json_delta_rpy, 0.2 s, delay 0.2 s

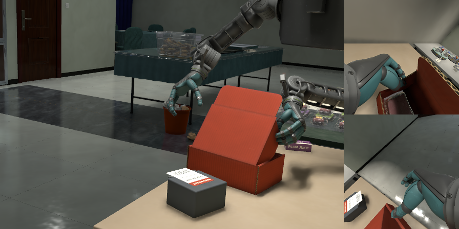R 582 -216 1000, 45 57 -69, 50 -80 -33, 83, tips 15 -2 124, 21 95 125, 4 96 125, -13 96 121. L 535 109 960, 76 -27 -58, -22 -96 17, 0, tips 15 -39 124, 22 -50 123, 5 -52 124, -13 -52 121. Base. Camera 1759 680 1312, -76 -61 -23, -64 77 6

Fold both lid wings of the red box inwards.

{"right": {"position": {"x": 28.8, "y": 29.2, "z": -1.5}, "rotation": {"roll": 2.5, "pitch": 3.4, "yaw": 6.7}}}
